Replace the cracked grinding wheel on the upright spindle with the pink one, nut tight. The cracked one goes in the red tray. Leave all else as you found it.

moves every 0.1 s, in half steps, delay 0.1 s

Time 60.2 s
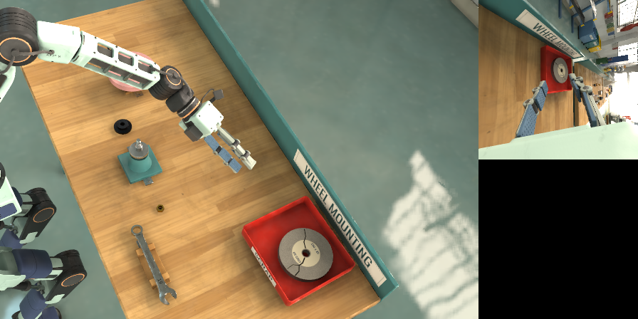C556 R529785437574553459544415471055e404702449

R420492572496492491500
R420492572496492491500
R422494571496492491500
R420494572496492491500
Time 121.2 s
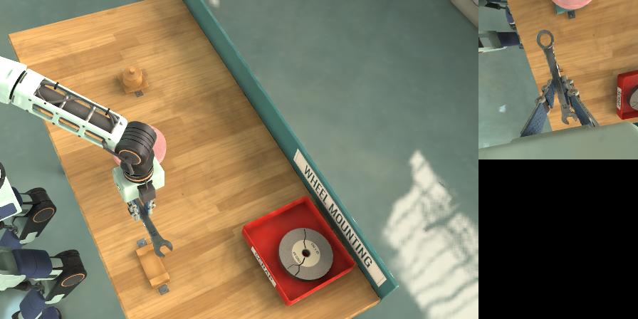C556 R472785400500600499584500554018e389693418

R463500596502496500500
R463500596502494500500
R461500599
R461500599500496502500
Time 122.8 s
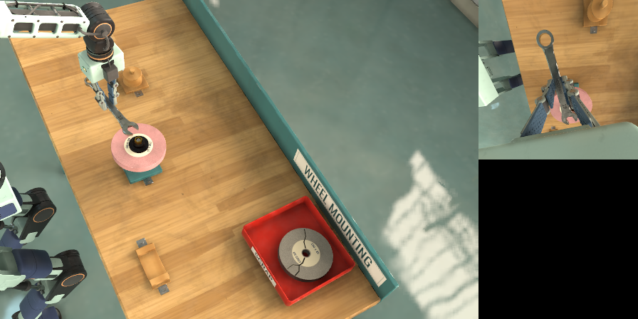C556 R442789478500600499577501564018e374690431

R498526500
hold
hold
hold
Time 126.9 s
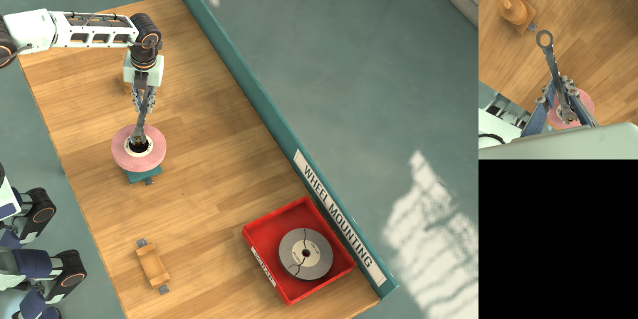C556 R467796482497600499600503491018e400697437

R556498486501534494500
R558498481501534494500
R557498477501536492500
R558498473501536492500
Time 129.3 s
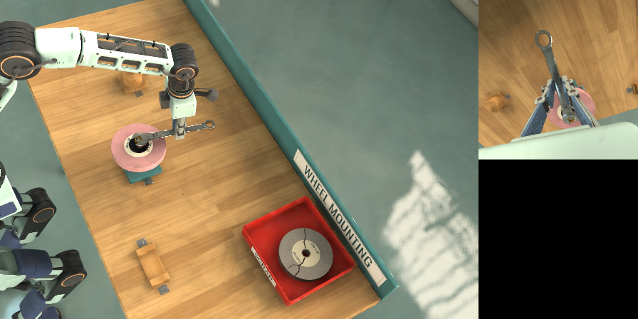C556 R491796464498600504529505405019e411703437

R516500430491520498500
hold
hold
R510500453489504498500
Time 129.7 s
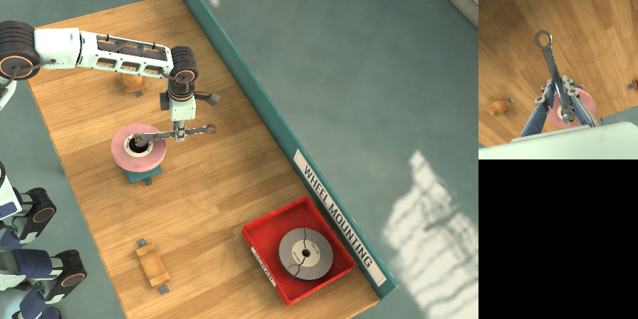C556 R492796462499600505523505403019e411703436

R508500468489500498500
R507500480489496498500
R504500489491494498500
R503500495495494497500
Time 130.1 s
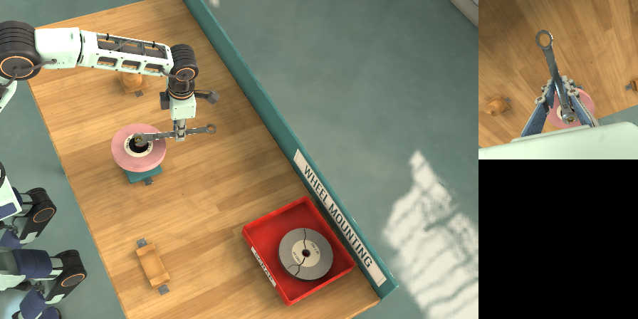C556 R492796462499600502525502403018e411703437

R502500500498494498500
R504500501498494498500
R507500503
R511500504
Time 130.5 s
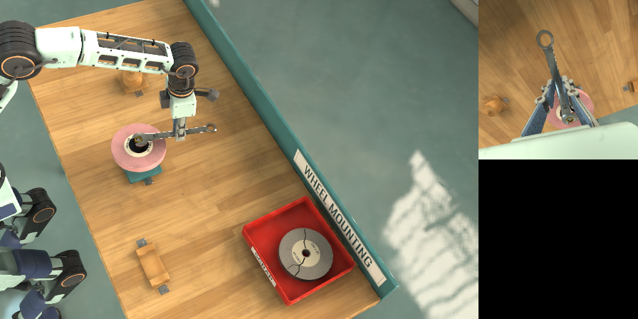C556 R492796463500600500528500404018e411704438

R513498506
R516498509
R516498509
R514500508
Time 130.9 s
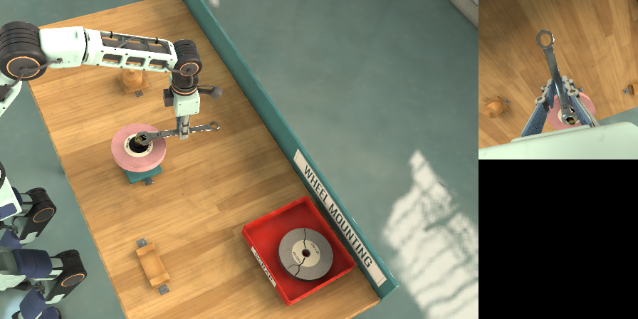C556 R495796464500600500528500404018e413705439

R513498506
hold
R500500502
hold
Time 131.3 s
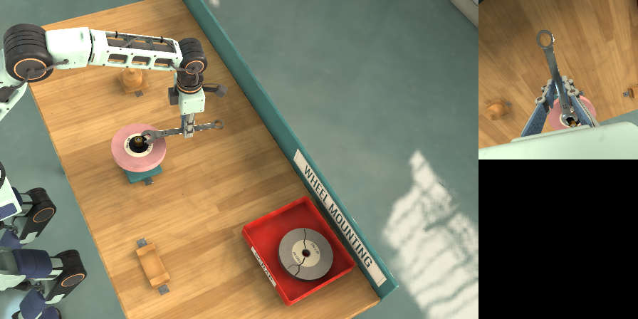C556 R497796466500600500529500404018e415707440

hold
R500470500
R499444494500496500500
R494444469500482500500
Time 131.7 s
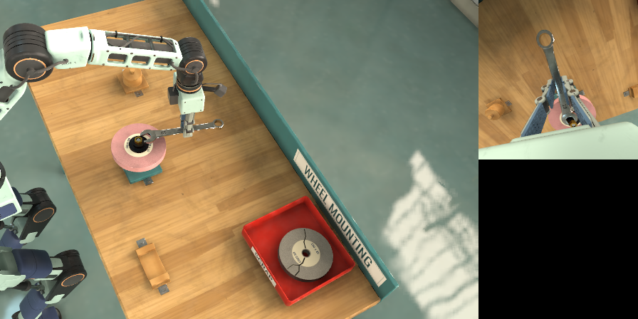C556 R497794466500600500529500404018e415707440

R487464437500468500500
R482480414500456500500
R480492404498450502500
R482498400498446502500
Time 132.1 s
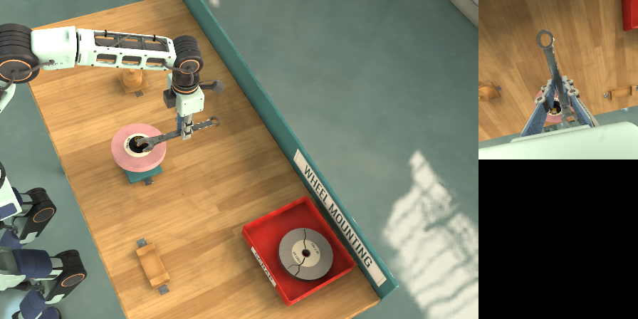C556 R495785454501600500549500413018e409702434

R482500400498446502500
R479498398498446500500
R480500400498446500500
R480500400498446500500
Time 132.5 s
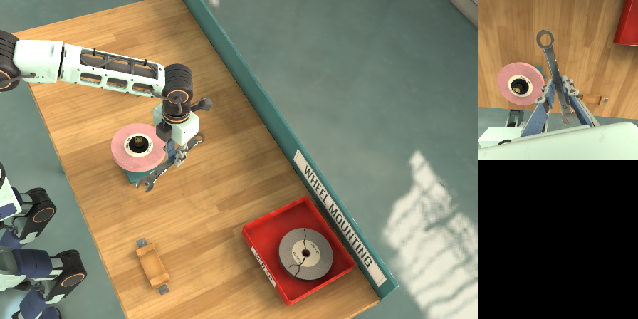C556 R490785429500600500583500444018e403698423

R480498400498446500500
R480498400498446500500
R480500400498446500500
R480502400498446500500
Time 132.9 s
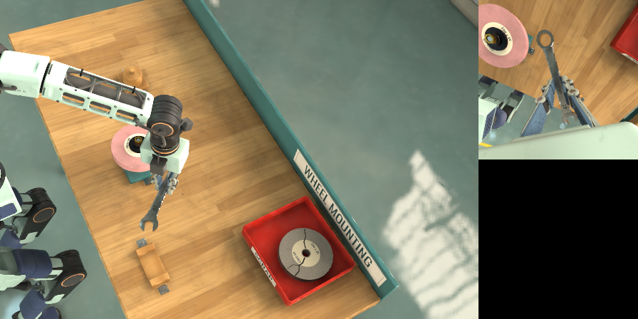C556 R485785408500600500598500481018e400697416

R480506404498444500500
R482518414498444500500
R487532427498446500500
R490556445498460500500
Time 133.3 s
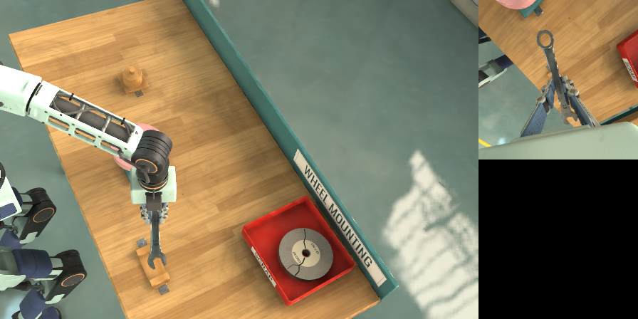C556 R481788388500600500597500523018e399698410

R492580459500474500500
R496594478500482500500
R499596492498484500500
R500584500498486500500
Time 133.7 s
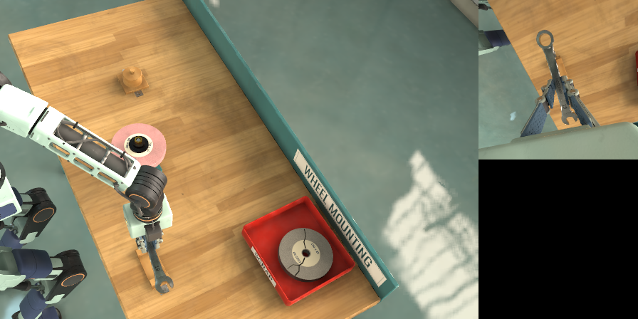C556 R480804380499600501591500541018e403700406

R500568502500490500500
R498552500500496498500
R498540500
R500520500
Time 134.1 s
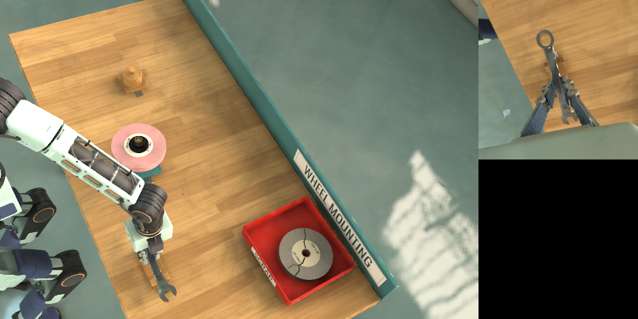C556 R480820380499600500588501548018e408704403

hold
R500498500
hold
hold
R500504500
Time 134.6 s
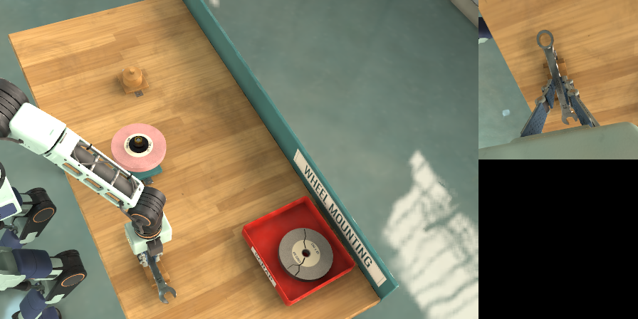C556 R480823380500600500588500547018e409705402

R500508500
R500510500500498500500
R500510500
R500498500500500500500
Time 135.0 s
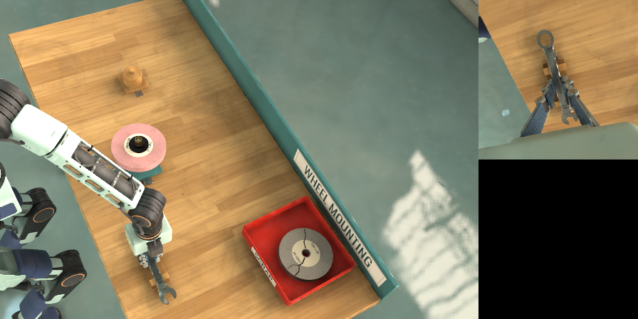C556 R480824380500600500588500548018e410705402

hold
hold
hold
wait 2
R500500500500500500521
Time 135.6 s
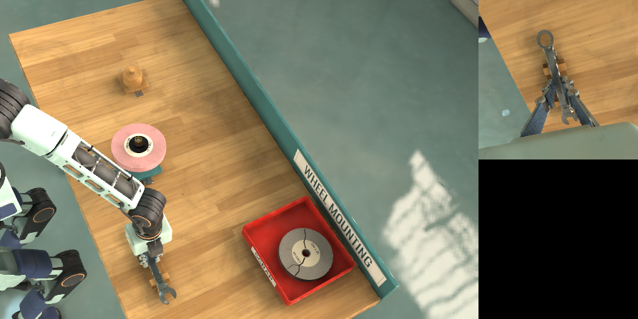C556 R480824380500600500588500548018e410705402

hold
hold
hold
hold
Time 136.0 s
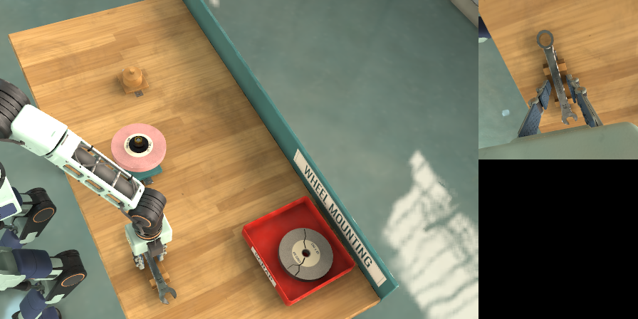C556 R480824380500600500588500548040e410705402

hold
R500476500
R498448500
R494424501
R487416504
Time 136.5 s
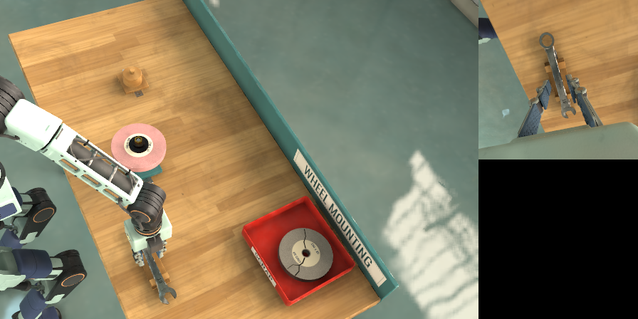C556 R479816380500600500588500548040e407704403

R472416511
R457422518
R445428522
R441434523
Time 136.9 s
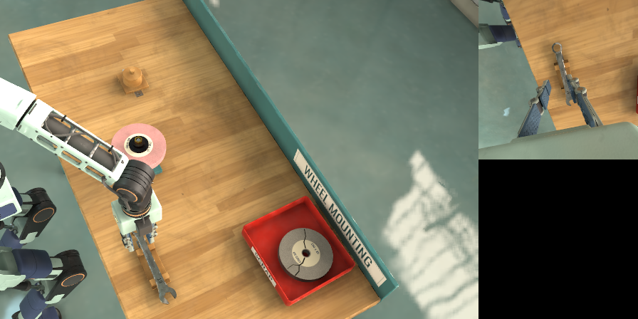C556 R471797384500600500588500548040e393695410

R441438523
R443440523
R451450519
R464462513
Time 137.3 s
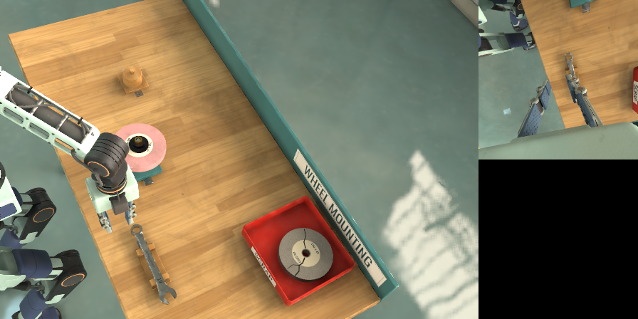C556 R459784389500600500588500548040e379690418

R481480506
hold
hold
hold
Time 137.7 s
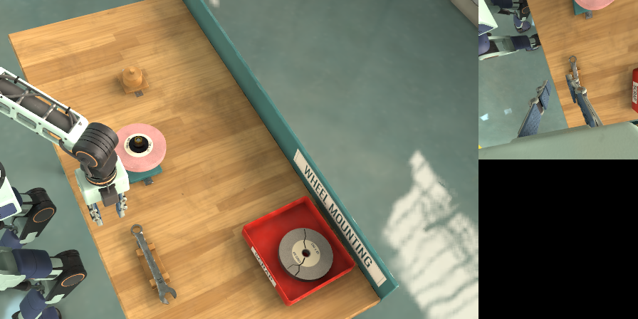C556 R456781389500600500588500548040e376690419

hold
hold
hold
hold
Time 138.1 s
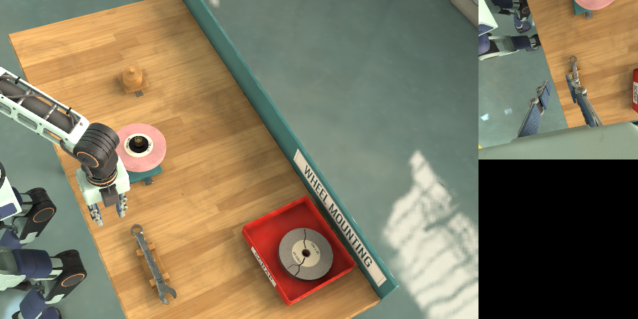C556 R456781389500600500588500548040e376690419

hold
hold
hold
hold
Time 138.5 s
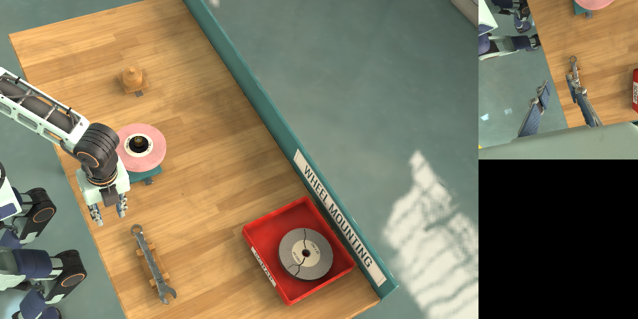C556 R456781389500600500588500548040e376690419

done
